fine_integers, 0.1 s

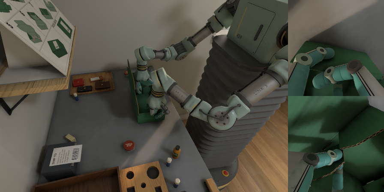R 543 -147 46, 5 11 -99, -32 94 8, 72, tips 0 4 142, 96 56 128, -11 12 146. L 501 79 57, 5 3 -100, 66 75 6, 42, tips 0 -27 105, 10 -6 146, -44 -20 146. Base. Camera 646 611 696, -12 -73 -67, -99 14 2
54313,-14674,4552,-5023,30287,1477,7178,0,387,14186,9595,5631,12767,-1139,1201,14586,50136,7862,5706,10907,29032,682,4219,0,-2749,10486,1044,-588,14642,-4362,-1959,14626,0,0,0

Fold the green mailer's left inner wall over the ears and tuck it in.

54303,-14609,4166,-4952,30133,1325,7197,0,1898,12985,9320,5546,12980,261,-438,13530,50145,8150,4701,10870,29137,771,2759,0,-1977,11852,1059,-590,14656,-4242,-1732,14565,2,4,0
